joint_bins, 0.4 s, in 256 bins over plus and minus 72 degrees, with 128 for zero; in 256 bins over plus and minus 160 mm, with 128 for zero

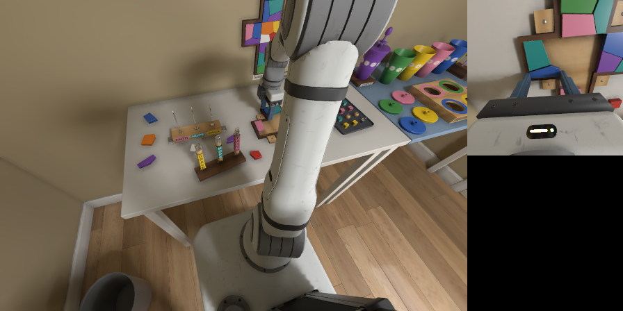R joints 22 16 112 0 51 70, 490 -172 26, 0 0 -100, -100 3 0, 60. Torso joints 307. Camera -8 128 527, 54 -18 -82, -31 -95 0

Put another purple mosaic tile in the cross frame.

128 128 127 128 129 128 174 128
